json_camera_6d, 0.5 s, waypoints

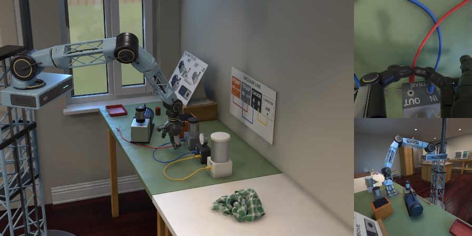R -14 158 2901, 3 84 53, -33 -50 80, 1, tips 0 -15 158, 30 111 167, 0 9 161, -30 114 166. Base. Camera 1218, 0 -93 -36
{"arm": {"position": [-0.014, 0.158, 2.901], "rotation": [-0.944, 0.201, -0.263, -0.330, -0.496, 0.803], "gripper": 0.001, "thumb": [0.000, -0.015, 0.158], "index": [0.030, 0.111, 0.167], "middle": [0.000, 0.009, 0.161], "ring": [-0.030, 0.114, 0.166]}, "base": [0.000, 0.000, 0.000]}

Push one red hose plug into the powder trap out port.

{"arm": {"position": [-0.004, 0.156, 2.902], "rotation": [-0.945, 0.200, -0.260, -0.326, -0.491, 0.808], "gripper": 0.000, "thumb": [0.000, -0.011, 0.156], "index": [0.030, 0.109, 0.168], "middle": [0.000, 0.003, 0.157], "ring": [-0.030, 0.113, 0.166]}, "base": [0.000, 0.000, 0.001]}
